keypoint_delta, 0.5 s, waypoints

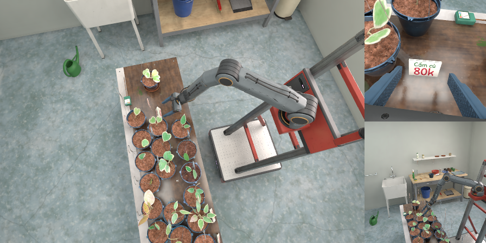R -142 1461 571, -66 75 -7, -12 -1 99, 94. Camera 1543, -1 95 31, 100 1 0

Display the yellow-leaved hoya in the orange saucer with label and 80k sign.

R462555499504498494495498493
